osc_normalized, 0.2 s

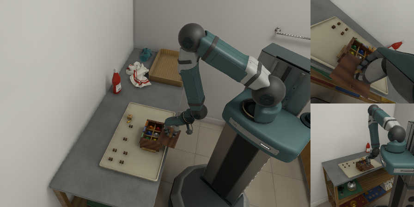R 211 -290 98, 2 3 -100, 38 -92 -3, 10, tips 17 32 125, 22 58 126, 4 56 125. Base. Camera 810 160 1047, -51 -49 -70, -74 67 6

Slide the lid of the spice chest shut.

[-0.010, 0.006, 0.000, -0.005, 0.005, 0.017, 1.00, -0.008, -0.019, 0.007, 0.004, 0.015, 0.003, 0.000, 0.000, 0.000, 0.000, 0.000, 0.000]
